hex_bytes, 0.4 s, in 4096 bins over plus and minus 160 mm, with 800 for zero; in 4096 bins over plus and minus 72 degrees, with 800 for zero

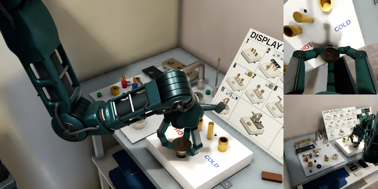R 85 611 599, 0 100 1, -46 1 -89, 45, tips 0 -31 152, 27 15 151, -27 15 152. Base. Camera 693, -2 59 80, 100 4 0

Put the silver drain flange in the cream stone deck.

7FB80386B800800800CB78008008008008008007FC7EE806800800800
